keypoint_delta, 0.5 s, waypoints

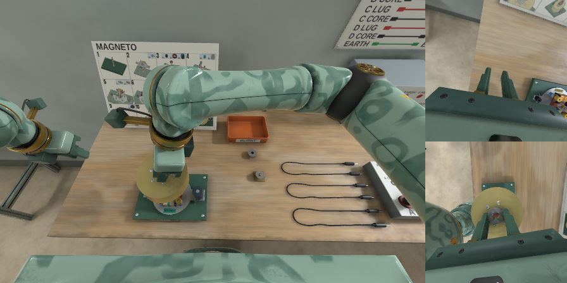R -114 351 168, -33 94 -6, -17 0 99, 31. L -379 418 247, 0 96 27, 100 0 0, 24. Base. Head 0 55. Camera 537, 0 82 57, 100 0 0

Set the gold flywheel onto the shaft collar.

R497538497495499530505499468 L500499499501501501501501501
